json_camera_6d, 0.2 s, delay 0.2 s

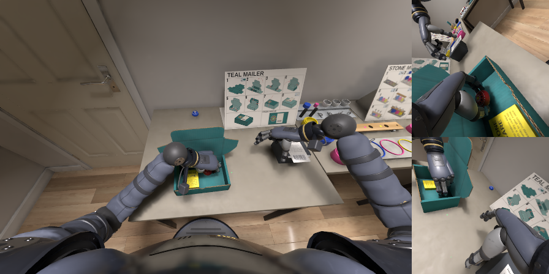R 260 54 560, -13 69 71, -71 -56 43, 96, tips 15 -12 123, 23 106 124, 7 106 125, -10 40 66, -22 39 60. L 9 144 593, -2 46 89, -99 9 -7, 35, tips 16 -20 124, 24 -70 125, 7 -71 125, -10 -43 56, -22 -42 51. Base. Head 0 53. Camera 605, 0 -61 -80
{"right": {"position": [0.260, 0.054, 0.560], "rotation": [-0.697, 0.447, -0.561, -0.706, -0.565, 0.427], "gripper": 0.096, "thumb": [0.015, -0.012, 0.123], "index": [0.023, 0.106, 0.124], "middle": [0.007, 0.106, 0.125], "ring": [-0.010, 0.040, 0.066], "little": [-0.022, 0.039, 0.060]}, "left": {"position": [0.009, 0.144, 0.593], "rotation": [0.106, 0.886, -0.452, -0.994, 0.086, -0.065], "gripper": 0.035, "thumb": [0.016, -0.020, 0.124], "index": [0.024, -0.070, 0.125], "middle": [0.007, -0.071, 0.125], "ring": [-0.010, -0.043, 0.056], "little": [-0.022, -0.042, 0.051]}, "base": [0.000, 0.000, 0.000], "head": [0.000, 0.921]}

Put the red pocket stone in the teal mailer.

{"right": {"position": [0.261, 0.054, 0.560], "rotation": [-0.697, 0.447, -0.561, -0.706, -0.565, 0.427], "gripper": 0.096, "thumb": [0.015, -0.012, 0.123], "index": [0.024, 0.106, 0.124], "middle": [0.007, 0.107, 0.125], "ring": [-0.010, 0.040, 0.066], "little": [-0.022, 0.039, 0.060]}, "left": {"position": [0.009, 0.160, 0.614], "rotation": [0.107, 0.887, -0.450, -0.994, 0.087, -0.063], "gripper": 0.020, "thumb": [0.017, -0.040, 0.120], "index": [0.022, -0.062, 0.123], "middle": [0.006, -0.062, 0.122], "ring": [-0.010, -0.043, 0.056], "little": [-0.022, -0.042, 0.051]}, "base": [0.000, 0.000, 0.000], "head": [0.001, 0.920]}
